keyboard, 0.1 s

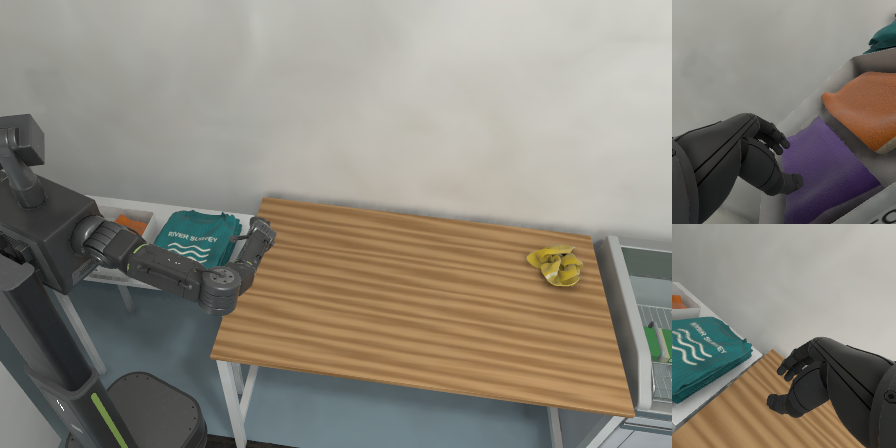R -225 1327 1216, -18 96 20, -3 -21 98, 27, tips 12 20 104, 17 59 105, 3 59 105, -10 60 102, -23 61 92. L -963 1540 1375, 4 94 34, -12 34 -93, 36, tips 13 -15 105, 18 -63 105, 3 -63 105, -11 -64 102, -23 -65 92. Base. Camera 1651, 2 72 69, 100 -3 0

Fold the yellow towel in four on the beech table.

L> r9 w2
